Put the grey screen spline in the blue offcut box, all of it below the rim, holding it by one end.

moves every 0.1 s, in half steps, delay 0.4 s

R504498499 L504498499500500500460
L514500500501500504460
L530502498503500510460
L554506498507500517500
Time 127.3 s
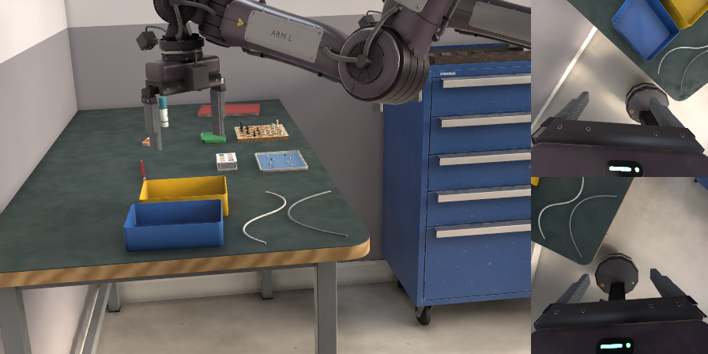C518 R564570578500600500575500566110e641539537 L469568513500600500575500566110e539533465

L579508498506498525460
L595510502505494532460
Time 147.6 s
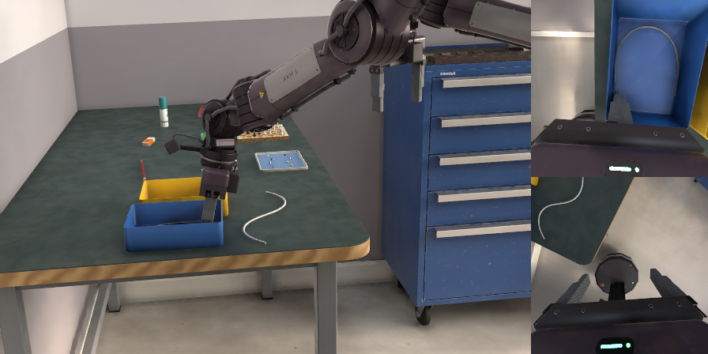C518 R564570578500600500575500566110e642539537 L469621545478597492494507600000e538525492

hold
L504484499
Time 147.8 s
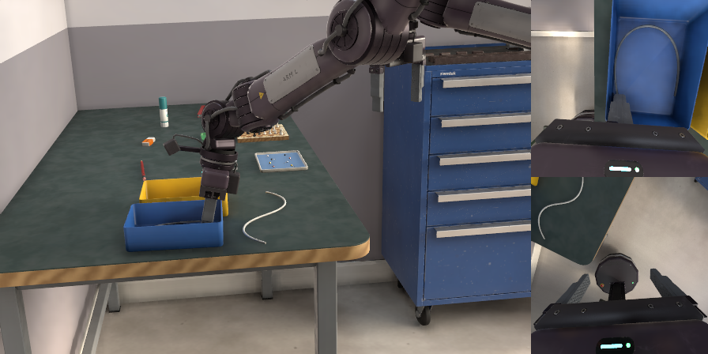C518 R564570578500600500575500566110e642539537 L469621545478597492494507600000e537524492

L506466501
L508448501
L512432502500500500540
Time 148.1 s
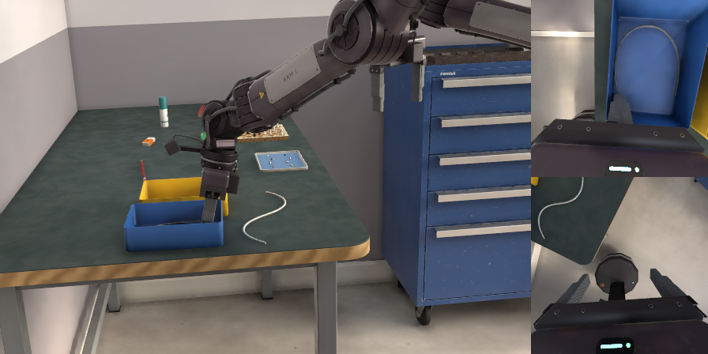C518 R564570578500600500575500566110e642539537 L469621545478597492494507600000e538525492

L518420501498500500540
L527416502498500500540
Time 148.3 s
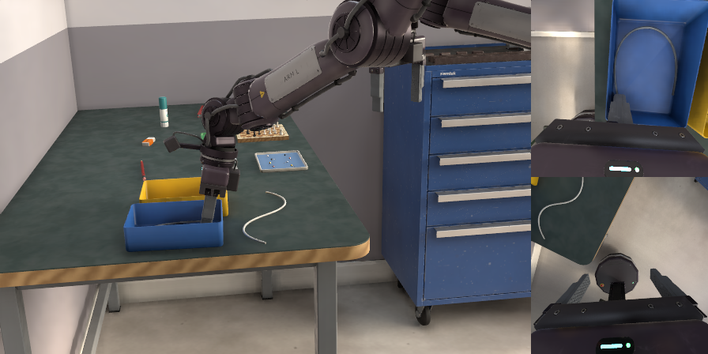C518 R564570578500600500575500566110e642539537 L469619545478597492494507600000e538525491

L528418500500500500540
L526424498500500500529
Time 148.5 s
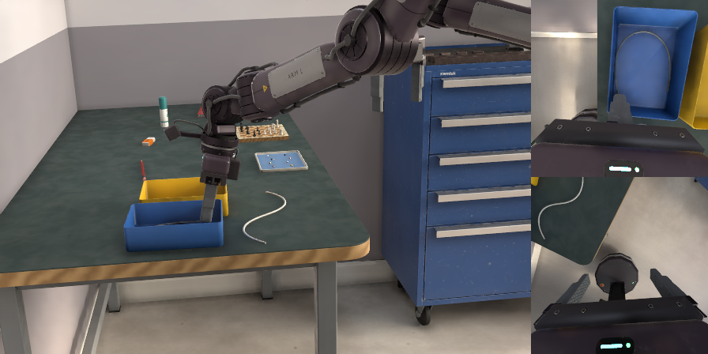C518 R564570578500600500575500566110e641539537 L470612546478597492494507600000e540528488

L522442499
L514464498
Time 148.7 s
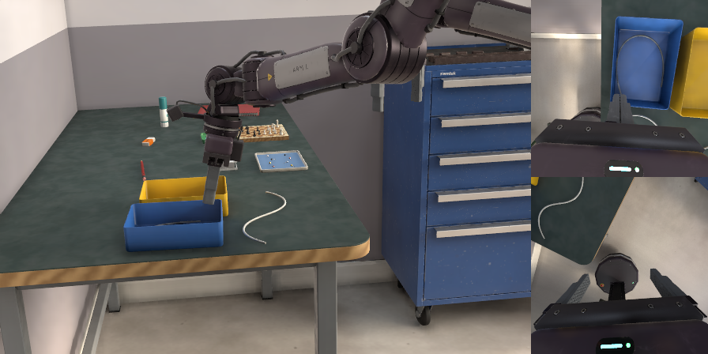C518 R564570578500600500575500566110e641539537 L472603546478597492494507600007e542530485

L508482499
hold
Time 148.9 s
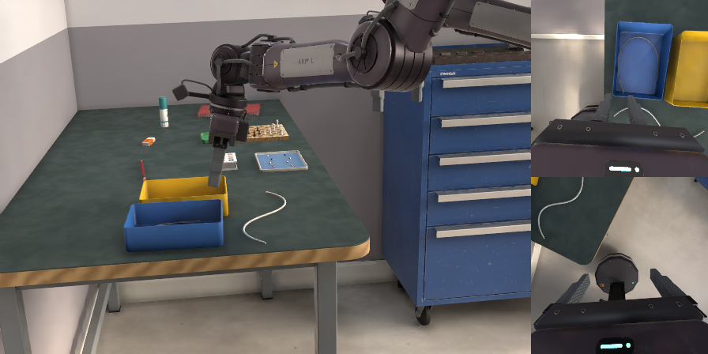C518 R564570578500600500575500566110e641539537 L475595546478597492495507600036e543532481

hold
hold
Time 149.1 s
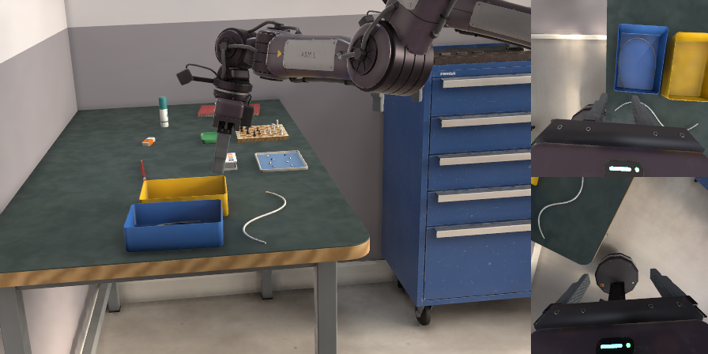C518 R564570578500600500575500566110e641539537 L477589546478597492495507600043e543533478

hold
hold
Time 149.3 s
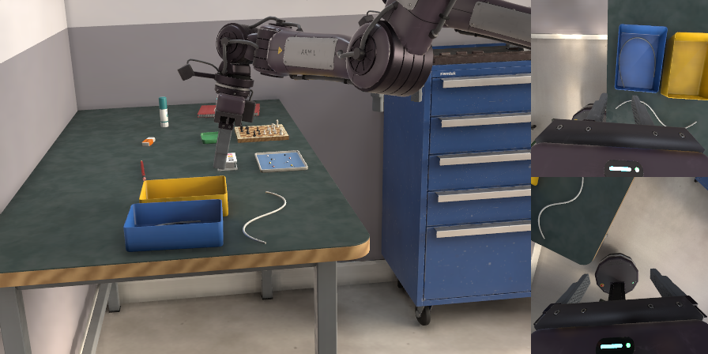C518 R564570578500600500575500566110e641539537 L478588546478597492495507600043e542533478

hold
hold
